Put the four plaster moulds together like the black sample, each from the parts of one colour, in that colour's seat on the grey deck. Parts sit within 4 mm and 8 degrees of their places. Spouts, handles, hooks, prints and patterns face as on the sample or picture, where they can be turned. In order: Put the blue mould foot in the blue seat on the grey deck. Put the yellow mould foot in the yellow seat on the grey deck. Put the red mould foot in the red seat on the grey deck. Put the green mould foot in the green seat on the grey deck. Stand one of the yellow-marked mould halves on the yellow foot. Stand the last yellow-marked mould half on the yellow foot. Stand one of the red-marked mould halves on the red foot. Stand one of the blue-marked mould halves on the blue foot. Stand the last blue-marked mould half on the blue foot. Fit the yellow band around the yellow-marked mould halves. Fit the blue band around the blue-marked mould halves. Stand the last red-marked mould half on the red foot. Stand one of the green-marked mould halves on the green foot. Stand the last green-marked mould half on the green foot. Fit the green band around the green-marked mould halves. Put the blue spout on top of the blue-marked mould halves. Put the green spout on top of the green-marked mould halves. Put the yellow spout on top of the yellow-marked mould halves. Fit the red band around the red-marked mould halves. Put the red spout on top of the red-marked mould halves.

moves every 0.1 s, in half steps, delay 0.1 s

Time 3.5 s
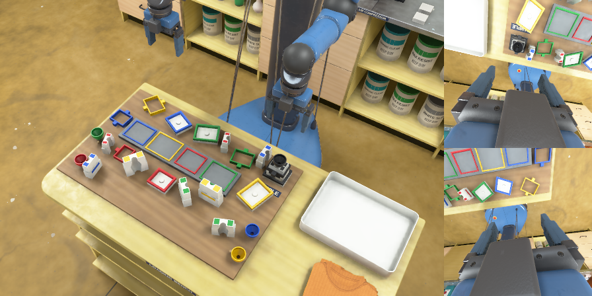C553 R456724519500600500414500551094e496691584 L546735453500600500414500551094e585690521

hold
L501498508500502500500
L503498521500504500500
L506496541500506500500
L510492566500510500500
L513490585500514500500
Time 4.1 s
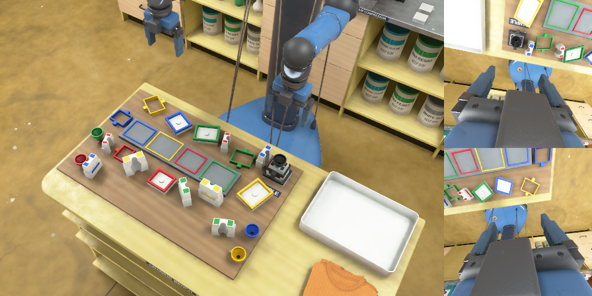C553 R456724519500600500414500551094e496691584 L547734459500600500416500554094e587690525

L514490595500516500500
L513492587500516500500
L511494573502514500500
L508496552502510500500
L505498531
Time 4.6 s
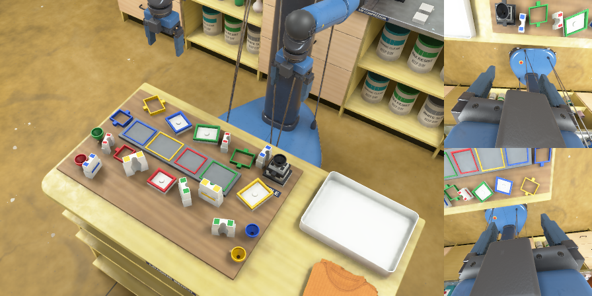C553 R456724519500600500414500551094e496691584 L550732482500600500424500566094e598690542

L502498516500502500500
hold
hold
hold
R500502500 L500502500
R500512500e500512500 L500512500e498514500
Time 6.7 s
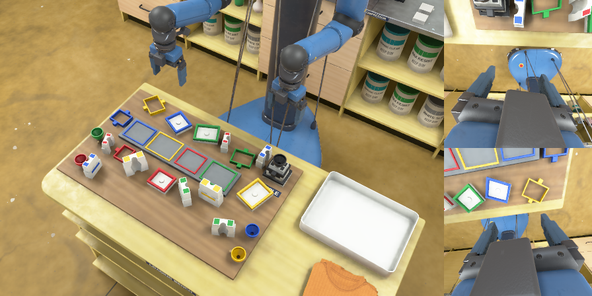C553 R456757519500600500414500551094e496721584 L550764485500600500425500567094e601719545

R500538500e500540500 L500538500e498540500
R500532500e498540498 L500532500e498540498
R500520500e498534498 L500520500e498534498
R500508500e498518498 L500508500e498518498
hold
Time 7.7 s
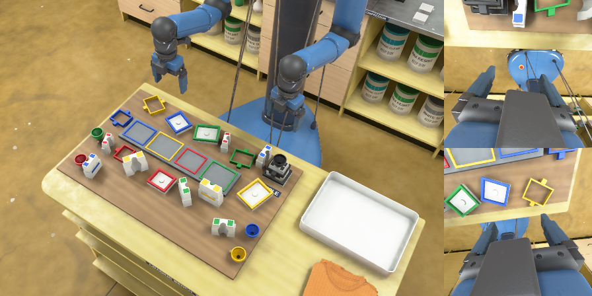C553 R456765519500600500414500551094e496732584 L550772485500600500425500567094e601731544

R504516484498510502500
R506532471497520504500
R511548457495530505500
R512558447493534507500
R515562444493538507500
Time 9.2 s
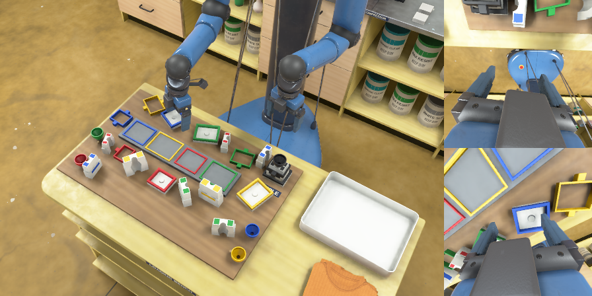C553 R462786499491599495445500584094e495731577 L550772485500600500425500567094e601731544

R495498505494500511500
R491494507489500521500
R486494512484500528500
R483494516478500535500
R483492516476500539500
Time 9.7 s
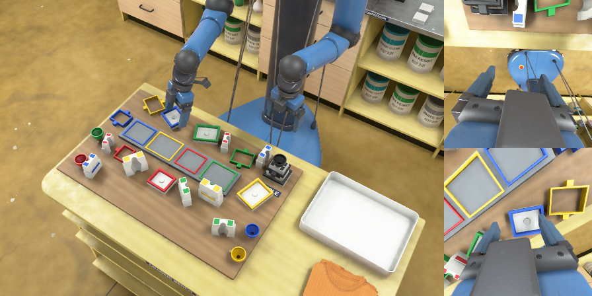C553 R459785502474595484446499584084e498732585 L550772485500600500425500567094e601731544

R488494514479500533500
R490496511482500526500
R493498505487498518500
R497500504492498511500
R500500502
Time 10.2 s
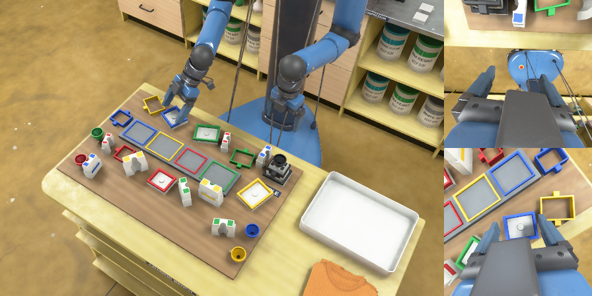C553 R456784504452582469445500584084e501731600 L550772485500600500425500567094e601731544

hold
hold
R500504502
R499510504
R500518502500502502500
R500522500500502502487
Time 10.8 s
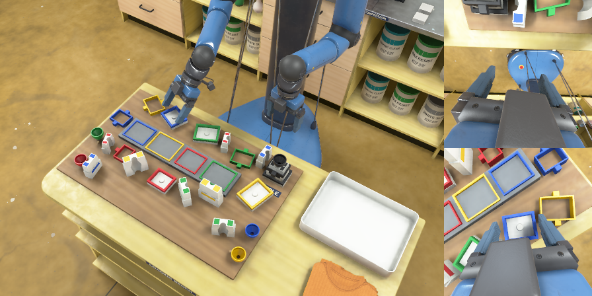C553 R456785505451581468445500584084e502731602 L550772485500600500425500567094e601731544

R500518500500500500500
R500512500
hold
hold
R500506502500500500493
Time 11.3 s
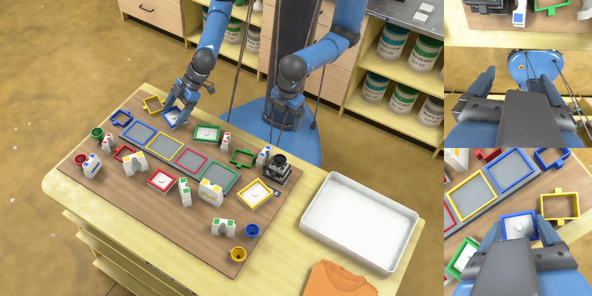C553 R456789505450581468446500584076e501731601 L550772485500600500425500567094e601731544

R500506502500500500504
L500500500
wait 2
R500494502
R496480499500498500500
R478462485498492500500
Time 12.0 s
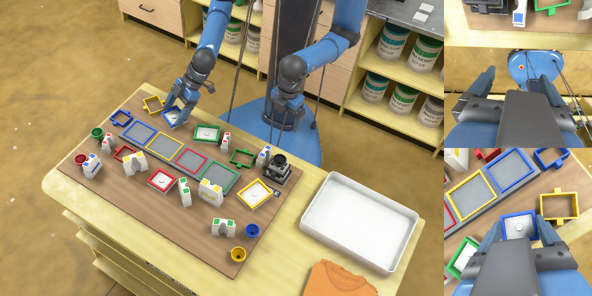C553 R456788505450581468445500584076e501731602 L550772485500600500425500567094e601731544

R460454472498484500500
R444466459498476502500
R433482451498470502500
R428496453500470502500
R432504455500470500500
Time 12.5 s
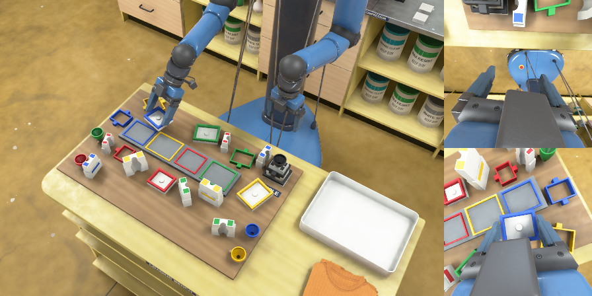C553 R442780495458580457429501571076e501732594 L550772485500600500425500567094e601731544

R443510461502474500500
R454510469502480500500
R470508481502486498500
R483504489502490498500
R493502495
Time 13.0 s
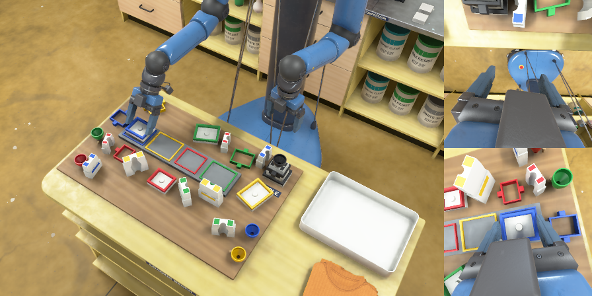C553 R429783486468581451417501555076e494731581 L550772485500600500425500567094e601731544

hold
hold
hold
R502498500500500502500
R502498500500502502500
R500504500
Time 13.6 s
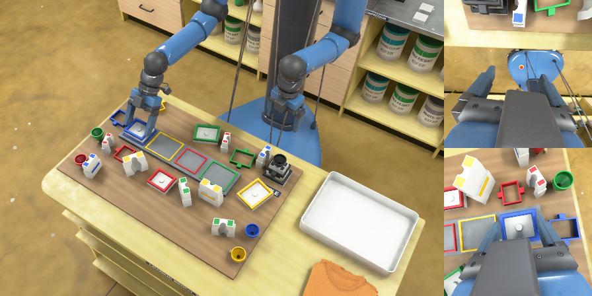C553 R429783486468581451416500555076e493731580 L550772485500600500425500567094e601731544

R500510500
R500508500
R502504500
hold
hold
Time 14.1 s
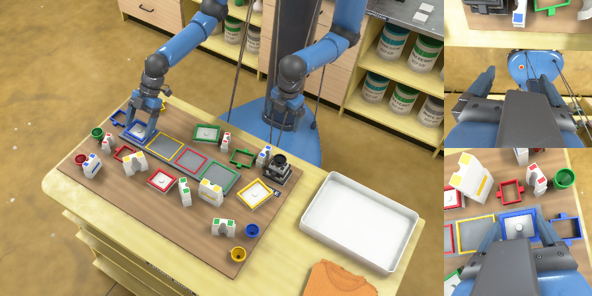C553 R429785486467581451417500555076e493731580 L550772485500600500425500567094e601731544

R500502500500500500515
hold
hold
hold
hold
hold
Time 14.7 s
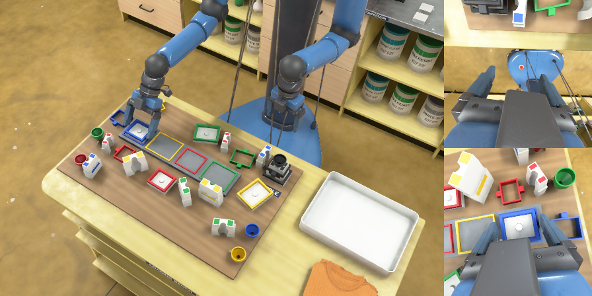C553 R429785486467581451417500555091e493731580 L550772485500600500425500567094e601731544

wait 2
R500486500
R500472500500498502500
R497452504505490507500
R493436507508482511500
R489438506512478516500
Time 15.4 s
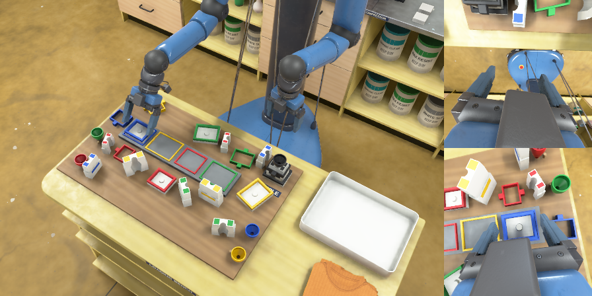C553 R428779486467581451415497552091e493731581 L550772485500600500425500567094e601731544

R489452506512476516500
R491468503508482511500
R494482501505490507500
R498492502503496505500
hold
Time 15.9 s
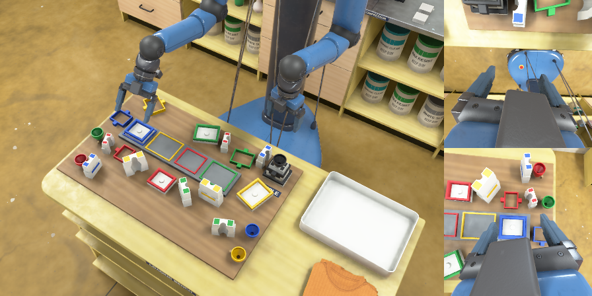C553 R426767487466581452408483536091e492731580 L550772485500600500425500567094e601731544

hold
hold
B500500503
B500501510
B501501521
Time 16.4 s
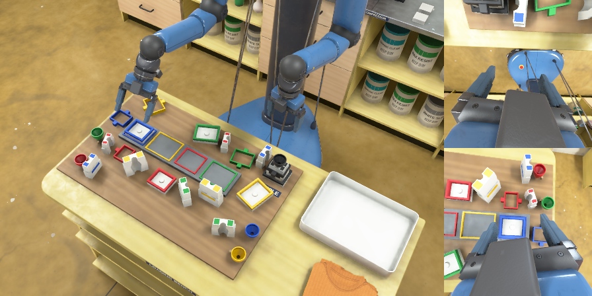C553 R427767486466581452408482535091e493731580 L551772485500600500425500566094e601731545

B501502532
R500498498 B501503543
B501504552
B502504559
B502504565
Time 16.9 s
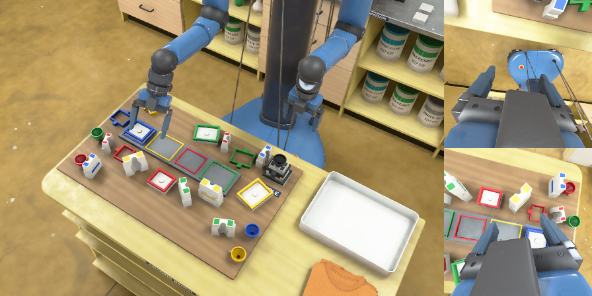C553 R443767466474581447404482520091e494731570 L566772484500600500416500554094e606731550

B502504571
B501505575
B501505576
B502505577
B502505575
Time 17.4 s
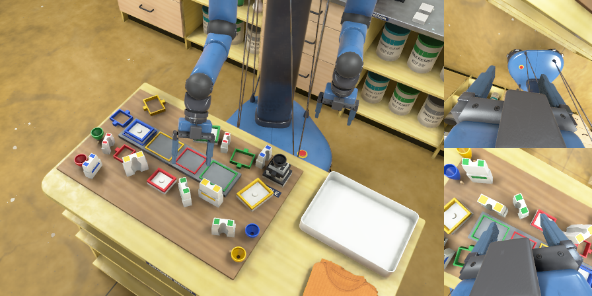C553 R481767437489581442402482492091e500731551 L594772489500600500404500528094e614731563

B502505572
B501504567
B501503561
B501503553
B502503545
